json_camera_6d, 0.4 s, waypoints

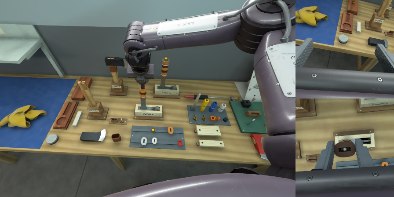R -26 -90 655, 2 24 97, 100 4 -3, 35. L -574 272 363, 4 -46 89, 99 -7 -8, 110. Base. Head -13 52. Camera 759, 0 -62 -79
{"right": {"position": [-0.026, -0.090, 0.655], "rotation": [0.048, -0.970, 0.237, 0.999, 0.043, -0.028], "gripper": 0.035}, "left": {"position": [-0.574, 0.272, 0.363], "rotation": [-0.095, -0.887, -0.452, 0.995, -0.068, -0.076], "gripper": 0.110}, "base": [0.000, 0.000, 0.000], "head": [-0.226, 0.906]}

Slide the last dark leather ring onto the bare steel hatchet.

{"right": {"position": [-0.026, -0.067, 0.684], "rotation": [0.048, -0.971, 0.236, 0.999, 0.043, -0.028], "gripper": 0.030}, "left": {"position": [-0.574, 0.272, 0.363], "rotation": [-0.095, -0.886, -0.453, 0.995, -0.068, -0.075], "gripper": 0.110}, "base": [0.000, 0.000, 0.000], "head": [-0.226, 0.906]}
